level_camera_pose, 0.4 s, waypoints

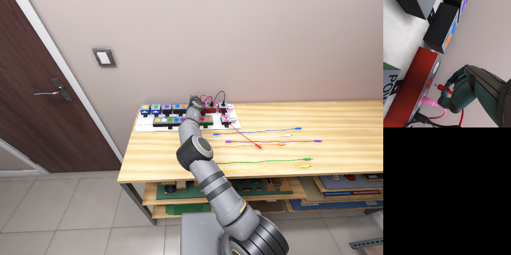R 54 562 749, 63 47 62, -68 -7 73, 2, tips 15 27 90, 16 46 91, 6 38 53. Base. Camera 645, 0 73 68, 100 0 0
R514641437563547562432493573002t500500500i500500500m500500500 B500500500

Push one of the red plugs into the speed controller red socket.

R514643437563548561432497574000t501507498i501493496
